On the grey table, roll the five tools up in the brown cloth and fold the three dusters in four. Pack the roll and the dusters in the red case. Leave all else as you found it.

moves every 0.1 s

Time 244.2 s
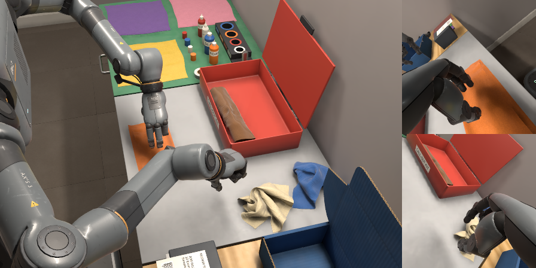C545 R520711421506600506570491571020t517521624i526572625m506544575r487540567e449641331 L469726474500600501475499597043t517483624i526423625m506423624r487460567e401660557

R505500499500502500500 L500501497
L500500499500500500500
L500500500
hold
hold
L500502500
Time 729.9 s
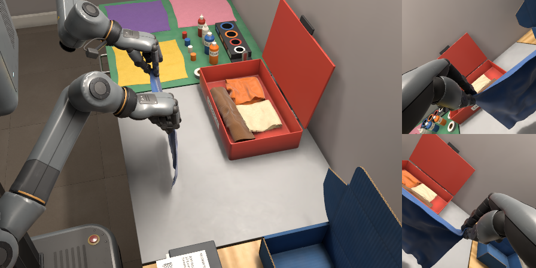C545 R485674433527596508592472529000t514543624i524551625m506545563r486543556e410666347 L472674486528596504405528486000t514459624i524448625m506456567r487458560e397624562

hold
hold
hold
R501502500 L501502501
R502504500 L502504501
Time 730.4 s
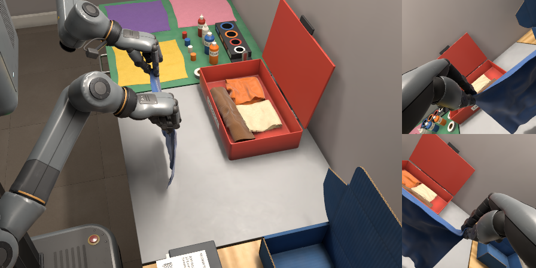C545 R486675433527596508592472529000t514543624i524551625m506545563r486543556e410666347 L472675486528596504405528486000t514459624i524448625m506456567r487458560e397624562

R504508501 L504508501e503500499
R506511501500500499500 L506511501500500499500
R509513502501500498500 L509512502500500498500
R511514502501500498500 L511514503500500498500
R512513503 L512514503500500498500
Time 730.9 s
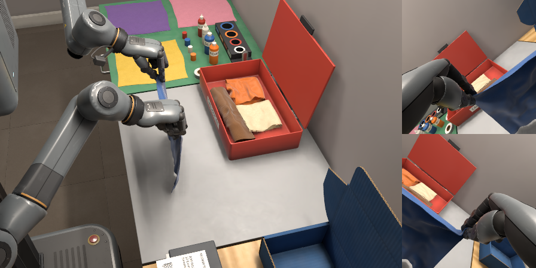C545 R490681434529595509591470529000t514543624i524551625m506545563r486543556e410667347 L476681487530595504406530486000t514459624i524448625m506456567r487458560e398626561

R513512503500500498500 L513513503
R514512503 L514512504500500498500
R514512503501500498500 L514511504
R514512503 L514511503501500499500
R514512503 L514512503501500498500e507504496
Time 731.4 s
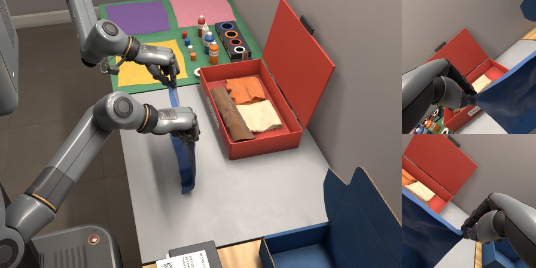C545 R497688436531595509590467528000t514543624i524551625m506545563r486543556e412668350 L484688489532595505406533486000t514459624i524448625m506456567r487458560e400630559

R514512504501500499500 L514512503
R513513503501500498500 L513513504500500499500
R512513503 L512513503500500499500
R512514503500500499500e507501504 L512513503500500498500
R512514503500500499500e507501504 L512513503
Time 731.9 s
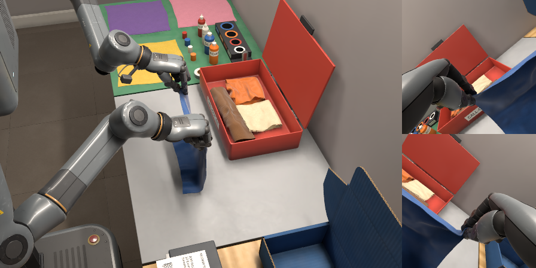C545 R505695438533594510589465528000t514543624i524551625m506545563r486543556e415669353 L491695491535594505407535487000t514459624i524448625m506456567r487458560e403633557

R512514502500500499500e505502505 L512515503
R512514503e504502506 L512515503500500499500
R511514503501500499500e504502506 L511514503
R511514503 L511514503500500499500
R511514502500500499500 L512514503500500499500
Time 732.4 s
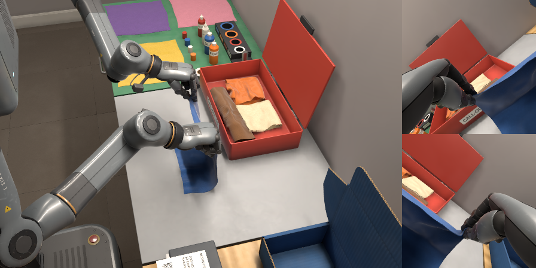C545 R511703439534593511589464528000t514543624i524551625m506545563r486543556e418670356 L498703492536593505408537487000t514459624i524448625m506456567r487458560e406637554

R512514502 L512514503
R512514503500500499500 L512513503500500499500
R511512503 L511512503e506504494
R509510502 L509510502e506502495
R507507501 L506507502
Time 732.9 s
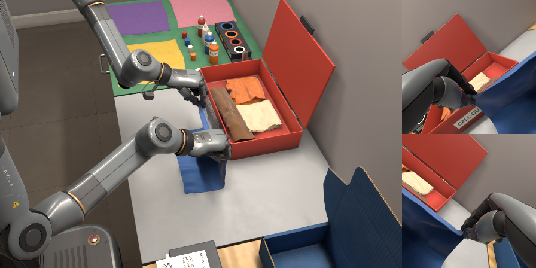C545 R518710441536593510588463528000t514543624i524551625m506545563r486543556e421672360 L504710494537593505408538487000t514459624i524448625m506456567r487458560e409640550

R504504501 L503504501
hold
L500500500
hold
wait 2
R499501499 L499501500
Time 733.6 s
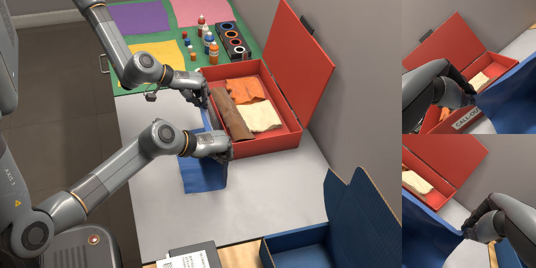C545 R519711441536593511588463528000t514543624i524551625m506545563r486543556e421672361 L505711494537593505408538487000t514459624i524448625m506456567r487458560e409641550

R497503499501500499500 L497503500500500499500
R494505499501500498500 L494505499
R492507498500500498500 L491506498500500498500
R489508497500500497500 L489507497500500497500
R487508496501500497500 L487509497501500497500
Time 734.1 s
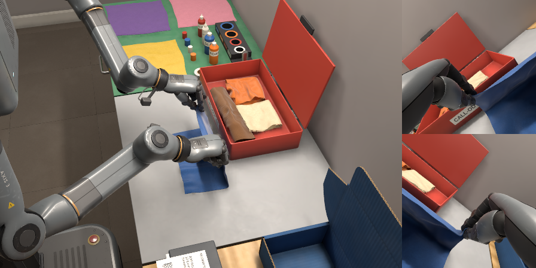C545 R515714440539591511587460528000t514542624i524551625m506545563r486543556e416673361 L501714493540591505410541487000t514459624i524448625m506456567r487458560e406643549

R486509496501500497500 L487509497501500497500
R487509497501500497500 L487510496500500497500
R488510497501500497500e485502500 L488511497500500497500e496506498
R489511497501500497500e486501500 L488511497501500497500
R490512497501500497500e485501502 L490511497501500497500
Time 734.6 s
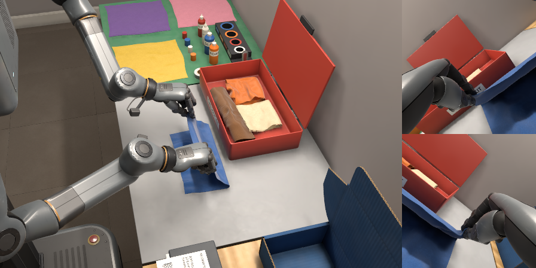C545 R508720438544589513585454527000t514542624i524551625m506545563r486543556e407674361 L495720491546589507412546487000t514459624i524448625m506456567r487458560e403647548

R490512497501500497500e485501503 L489512498500500497500
R489512497501500497500e486501503 L489512498500500497500
R489512497501500497500e487501502 L490512498500500497500
R490513497501500497500e490500501 L490513497500500497500
R491513497501500497500 L491513498501500497500
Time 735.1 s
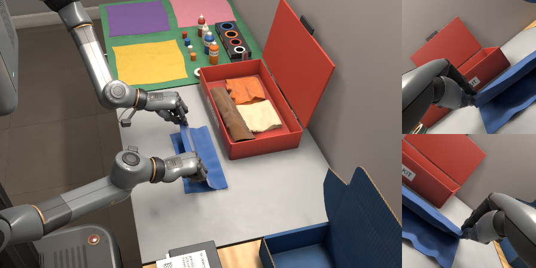C545 R503726437549586515582449526000t514542624i524551625m506545563r486543556e400674362 L489726490551586507415551487000t514459624i524448625m506456567r487458560e400652546

R492511498501500497500 L491512498501500497500
R493510498501500498500 L493510498500500498500
R495508499 L495507499
R498505499500500499500 L497504500500500499500
L499502500
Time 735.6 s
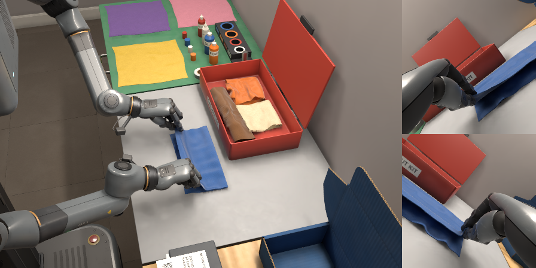C545 R500731436552584516580446525000t514542624i524551625m506545563r486543556e399674361 L486731489554584508417555488000t514459624i524448625m506456567r487458560e399654544

R500500500
hold
hold
R499501500 L499501500
R498503499 L498503500
R496505499 L497505499
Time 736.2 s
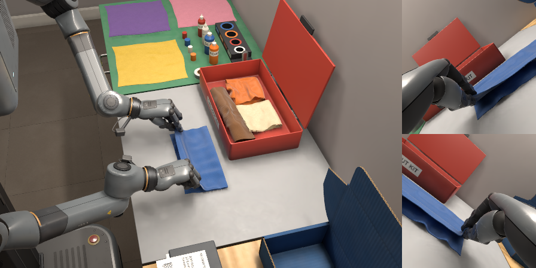C545 R499732436552584516580446525000t514542624i524551625m506545563r486543556e399674360 L485732489554584508417555488000t514459624i524448625m506456567r487458560e398655544

R496506499 L496506499
R497505499 L496505499
R498504499 L497504499
hold
hold
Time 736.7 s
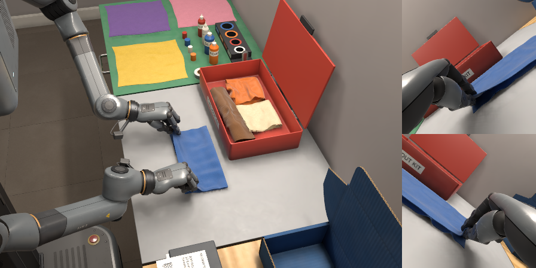C545 R498734436552584516580446525000t514542624i524551625m506545563r486543556e400673360 L484734489554584508417555488000t514459624i524448625m506456567r487458560e398656543

hold
R499499500t504510497i499490496m500500501r500500501 Lt503494498i500505498m500500501r500500501
Rt503497499i500502499m500499505r500499504 L499499500t502505500i500495501m500500503r500501503
R499498499t503483500i501517501m500501507r500498508 L498498500t502517500i501482501m500500506r500501505
R498498499t504479500i502522501m500499509r500500507 L498497500t502521500i502481500m500500506r500501505
R498497500t502481500i502519500m500499507r500499506 L499497500t501516499i502484499r500500504
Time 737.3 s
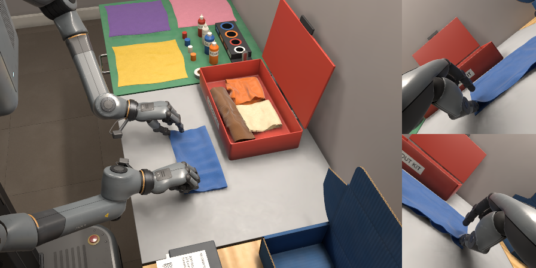C545 R497733435552584516580446525013t517527624i525568626m506544572r487541564e399673359 L483733489554584508417555488014t517474624i525432626m506456574r487460565e397656543

R498496500t500490500i501509499 L498497499t501510499i501493499r500500502
R497497499t500493500 L497498499t500508499
R496498499 L496498499
R495497499500500501500t500497500 L495497499500500501500
R494497499500500502500t500499500 L494496498500500502500
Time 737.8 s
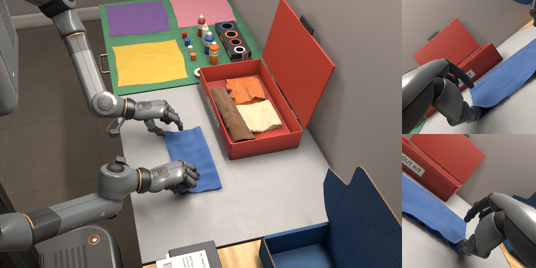C545 R495732435551585516581447525024t517518624i526574625m506544575r487540567e397673359 L481732488553584508416554488025t517483623i526427625m506456575r487460566e396655544

R493496498499500503500t500501500 L493496498500500503500t500499501
R492495498499500504500i500499500 L492495498499500504500t500498501e499495506
R492494498498500505500 L492493498499500505500e500493507
R492492498498500506500t500501500e484499506 L492492498499500506500t500498500
R493490498498501506500e487498504 L493491498499500507500
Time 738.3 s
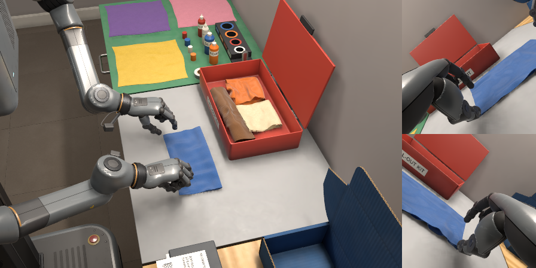C545 R490728434543589513585455527023t517519624i526573625m506544575r487540567e389672360 L477728487545589506412545487023t517481624i526427625m506456575r487460566e395652547

R493490499498500506500e494498499 L493490499500500507500
R494491500498500506500 L494491498500500506500
R496493499498500505500 L496493499499500504500
R498496499 L498496499499500502500
L500498499500500501500
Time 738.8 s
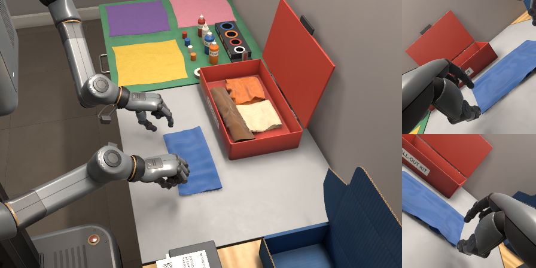C545 R488725433536593511588463528022t517519624i526573625m506544575r487540567e389671358 L474725486538593505408538487023t517481624i526427625m506456575r487460566e394649550

hold
L500500500
Rt500498500i500502500 Lt500502500i500497500
R499500499 L501500499500501500500t500508500i501492500
R497499498i500502500 L502499498500504501500t500513500i501487500
R495498496501500499500 L504498496500507503500t500517500i502484500
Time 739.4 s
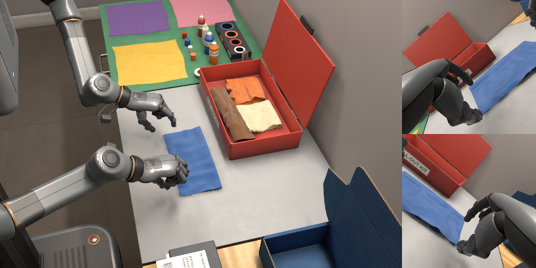C545 R487725432536593511588462528025t517518624i526575625m506544575r487540567e388671358 L475725485536593504407536490038t517490624i527417625m506456575r487460566e395649551

R493497495501499498500 L506497495500510504500t500516500i502485500
R492497494500499497500 L507496493500512504500
R491497492501500497500 L508496491500514505500
R490497492501499497500 L509497491501515506500
R490497492501499497500 L509498492501515505500
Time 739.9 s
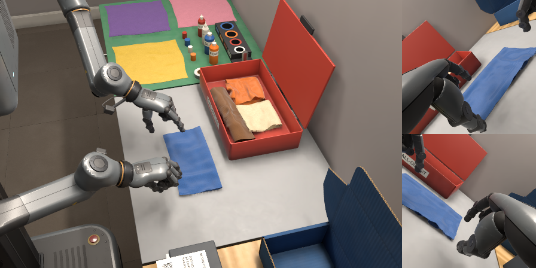C545 R482723429541590513586457528025t517518624i526575625m506544575r487540567e381668356 L479723481527596497405528515057t517504624i528404625m506456575r487460566e400642553

R491498492501499498500 L510498492501514505500e517485502
R491498492502499498500 L510499492501514505500e519484500
R491498491503498497500 L511500492502515504500e519486498
R490499491503498497500 L511501491502515504500
R489500492503498497500 L511501492502515504500
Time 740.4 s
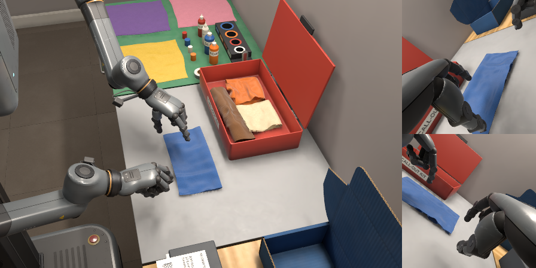C545 R477722424545588518583452529025t517518624i526575625m506544575r487540567e373664354 L485723476518598493411519542057t517504624i528404625m506456575r487460566e410635553

R490500492503498498500e497489486 L511501492502515504500
R491500491503498498500e505488479 L511501492503515504500
R490500492503498497500e511486473 L512502492503514504500
R490500492503498497500 L512503492502514504500
R490499492503498498500 L511503492502515504500
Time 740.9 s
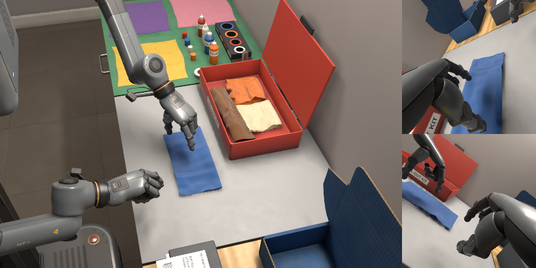C545 R471722419548584524579446529025t517518624i526575625m506544575r487540567e376657342 L491725472509599494425510566057t517504624i528404625m506456575r487460566e423627547

R490499493503498498500 L510503492503515504500
R489501493503498498500 L510503492503515503500
R490502492503497497500 L510504491503515503500
R490502492503497497500 L509506490503514503500
R490502492503498498500 L509509489503514502500
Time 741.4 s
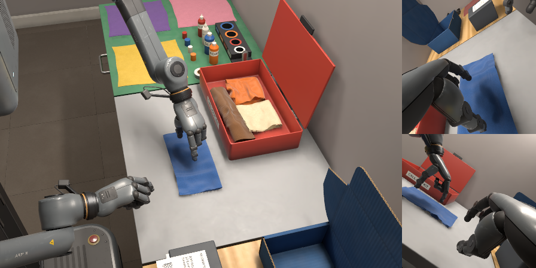C545 R466722415551580531575441529025t517518624i526575625m506544575r487540567e384649332 L496728467501600498447502585057t517504624i528404625m506456575r487460566e435622536

R489502493503498498500 L508511490502515501500
R490502495503498498500 L505513493502513501500
R491501497 L502515496501509501500
R494500499 L501511498
R496500500500499500500 L500507500500501500500
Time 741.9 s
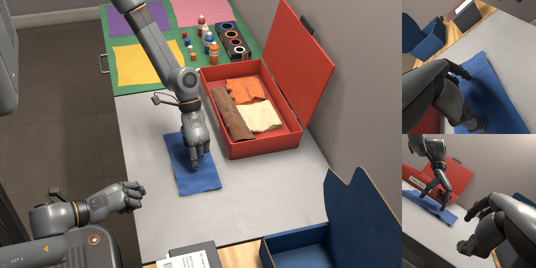C545 R461723413552578535573439529025t517518624i526575625m506544575r487540567e386646329 L498734464500600500462500592057t517504624i528404625m506456575r487460566e439627526

L500504500
R500500500500500500500
hold
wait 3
L500501500
L500502500
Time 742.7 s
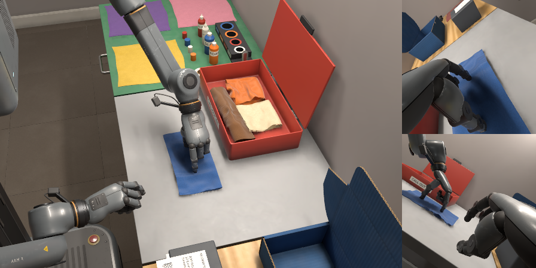C545 R461723413552578535573439529025t517518624i526575625m506544575r487540567e387645328 L498735464500600500462500593057t517504624i528404625m506456575r487460566e439628525

L499502500
L499502500
L500502500
L500502500
L500502500
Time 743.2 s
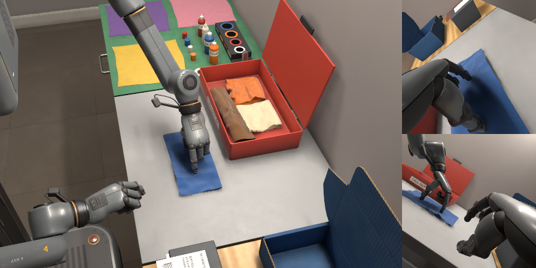C545 R461722413552578535573438529025t517518624i526575625m506544575r487540567e387645328 L498736464500600500462500593057t517504624i528404625m506456575r487460566e439629525

hold
L500502500
hold
L500502500501500500500
Li500499499
hold
L499502501
L498502500501499500500t500499500
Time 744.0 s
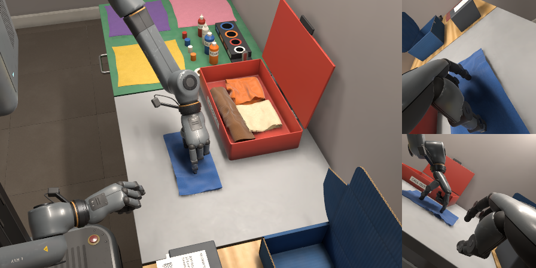C545 R461723413552578535573438529025t517518624i526575625m506544575r487540567e387645328 L498736464500600500462500592058t517504624i528403624m506456575r487460566e439629525

L496502499500498500500
L491502499500497500500
L487502499501496500500i500501501
L484502498501494500500
L483502498500492500500
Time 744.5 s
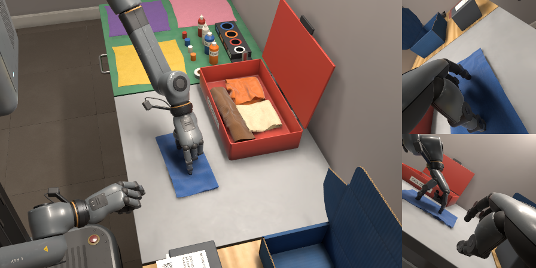C545 R461723413552578535573438529025t517518624i526575625m506544575r487540567e387645328 L492736463500600501454500589057t516503624i528402625m506456575r487460566e437628529

L482502498500490501500i500503501
L484502499500488501500
L487502499500488500500
L489502499501488500500i500503500
L490503500501487501500t501500500
